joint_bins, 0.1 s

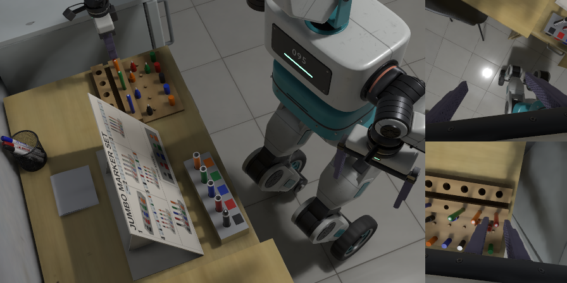R joints 94 85 -91 89 -90 93 -159, 397 -548 112, 0 0 -100, -29 -96 0, 33. L joints 160 79 -115 128 -51 115 -105, 249 330 306, 0 0 -100, 33 -94 0, 128. Torso joints 278. Base. Camera 820 625 1398, -30 -46 -84, -79 61 -6

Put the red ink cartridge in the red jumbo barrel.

128 128 128 128 128 128 128 16 128 128 128 128 128 128 128 255 128 128 128 128
